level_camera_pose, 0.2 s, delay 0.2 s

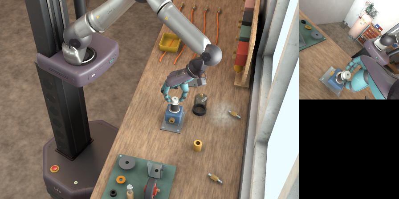R 106 1050 1051, 1 100 -1, -99 1 10, 32, tips 15 24 124, 24 71 125, 6 70 125, -10 41 66, -21 39 59. Base. Camera 1179, 1 71 70, 100 -1 0
R526763513501600499401501510032t500500500i500500500m500500500r500500500l500500500 B500500500

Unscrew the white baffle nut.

R527763513501600500400501510025t500505500i500490500m500495500l500500501
